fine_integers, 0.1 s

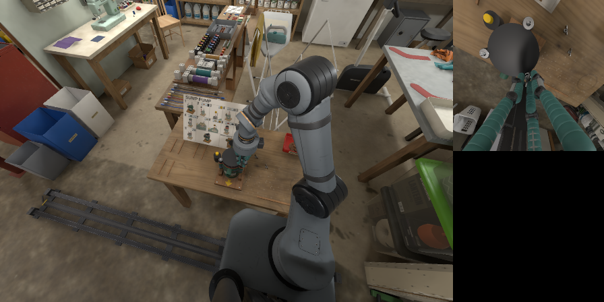R 400 210 214, 0 0 -100, 96 -29 0, 18. Base. Head 15 57. Camera 8 187 915, 52 14 -84, 25 -97 0
40011,21012,21392,-25248,-18688,-25,1775,0,0,0,2539,9996

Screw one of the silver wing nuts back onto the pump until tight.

39960,21016,21578,-25343,-18673,53,4442,0,16,1,2535,9995
